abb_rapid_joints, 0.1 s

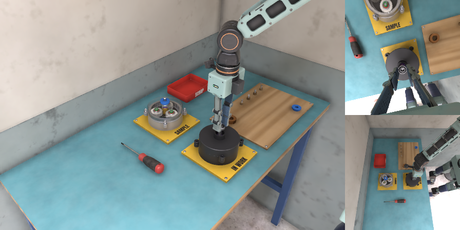R joints 16 32 33 107 -22 48 29, 495 87 995, 0 0 -100, 1 -100 0, 27. Torso joints 417. Base. Camera 83 720 1583, 56 -57 -60, -72 -70 -1
MoveAbsJ [15.5,31.6,33.1,106.6,-22.5,48.2,28.6], vmax, fine, tool0;
g_MoveTo 26.6;
Set_torso [417.5];
Set_base [0.0,0.0,0.0];

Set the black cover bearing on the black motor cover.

MoveAbsJ [15.3,32.1,32.8,106.7,-22.8,47.7,28.8], vmax, fine, tool0;
g_MoveTo 0.4;
